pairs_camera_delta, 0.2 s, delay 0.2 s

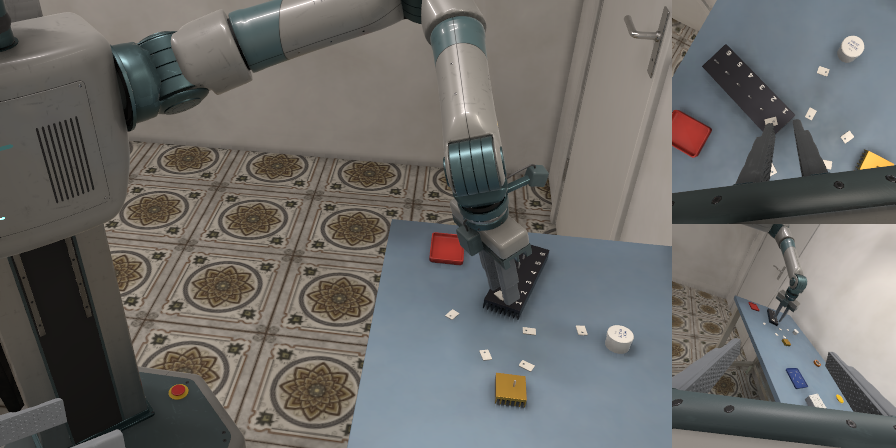R -235 187 645, 75 -19 64, 65 1 -76, 128. L 263 101 1113, 30 68 66, 43 52 -74, 28. Camera 792, 0 -81 -58

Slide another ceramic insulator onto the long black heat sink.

R: position x=+0 y=+1 z=-1 rotation rx=+0.0 ry=+0.0 rz=-0.1 | L: position x=-29 y=+54 z=-57 rotation rx=+0.3 ry=+12.9 rz=+8.7
